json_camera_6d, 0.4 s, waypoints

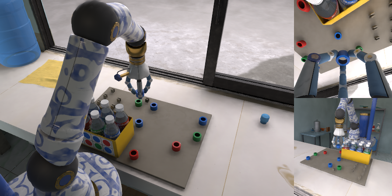R -30 -22 954, 4 77 64, -11 -63 77, 32, tips 0 -23 146, 20 11 146, -22 12 146. Base. Camera 748, -3 -78 -63
{"arm": {"position": [-0.030, -0.022, 0.954], "rotation": [-0.993, 0.099, -0.059, -0.108, -0.633, 0.767], "gripper": 0.032, "thumb": [0.000, -0.023, 0.146], "index": [0.020, 0.011, 0.146], "middle": [-0.022, 0.012, 0.146]}, "base": [0.000, 0.000, 0.000]}

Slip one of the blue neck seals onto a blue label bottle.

{"arm": {"position": [-0.157, -0.026, 0.857], "rotation": [-0.839, 0.363, -0.406, -0.544, -0.515, 0.663], "gripper": 0.017, "thumb": [0.000, -0.016, 0.143], "index": [0.010, 0.006, 0.142], "middle": [-0.013, 0.007, 0.142]}, "base": [0.000, 0.000, 0.000]}
